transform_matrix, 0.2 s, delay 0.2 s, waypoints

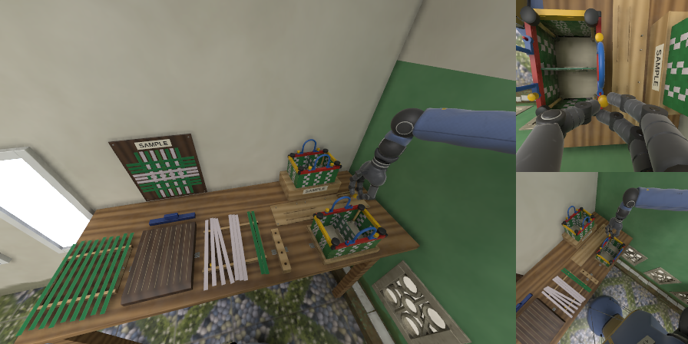R 696 -446 239, 5 6 -100, 98 18 6, 1, tips 0 -14 175, 15 17 178, -15 1 174. Base. Camera 140 -7 830, 76 3 -64, 4 -100 -1
matrix: -0.180 0.982 0.054 0.696 0.983 0.176 0.060 -0.446 0.049 0.064 -0.997 0.239; gripper: 0.001; thumb: 0.000 -0.014 0.175; index: 0.015 0.017 0.178; middle: -0.015 0.001 0.174
base: 0.000 0.000 0.000

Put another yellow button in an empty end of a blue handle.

matrix: -0.219 0.975 0.046 0.697 0.975 0.217 0.043 -0.452 0.032 0.055 -0.998 0.204; gripper: 0.000; thumb: 0.000 -0.005 0.172; index: 0.015 0.001 0.172; middle: -0.015 0.000 0.173
base: 0.000 0.000 -0.001
